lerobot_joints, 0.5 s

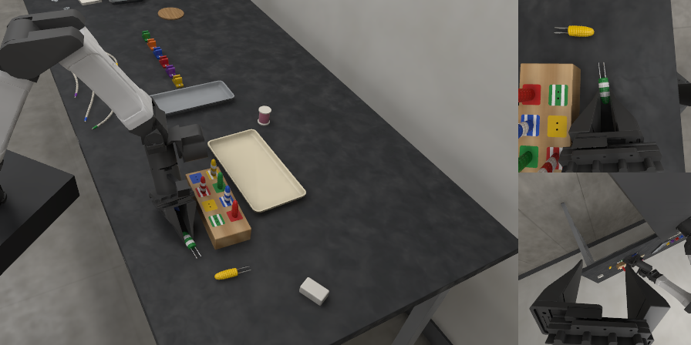R joints 30 -19 141 21 60 9, 251 -87 129, 21 69 -69, -57 66 49, 75. L joints -35 30 118 23 61 109, 438 425 16, 40 -31 -87, -61 -79 0, 17. Camera 750 -98 780, -22 69 -69, 92 38 8
{"right_j1.pos": 29.7, "right_j2.pos": -18.9, "right_j3.pos": 141.2, "right_j4.pos": 20.6, "right_j5.pos": 60.3, "right_j6.pos": 9.0, "right_grip.pos": 100, "left_j1.pos": -35.5, "left_j2.pos": 29.8, "left_j3.pos": 117.9, "left_j4.pos": 22.9, "left_j5.pos": 61.3, "left_j6.pos": 109.0, "left_grip.pos": 22}

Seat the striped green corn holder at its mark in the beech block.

{"right_j1.pos": 29.7, "right_j2.pos": -18.9, "right_j3.pos": 141.2, "right_j4.pos": 20.6, "right_j5.pos": 60.3, "right_j6.pos": 9.0, "right_grip.pos": 100, "left_j1.pos": -34.2, "left_j2.pos": 22.2, "left_j3.pos": 113.9, "left_j4.pos": 30.1, "left_j5.pos": 67.1, "left_j6.pos": 99.2, "left_grip.pos": 17}
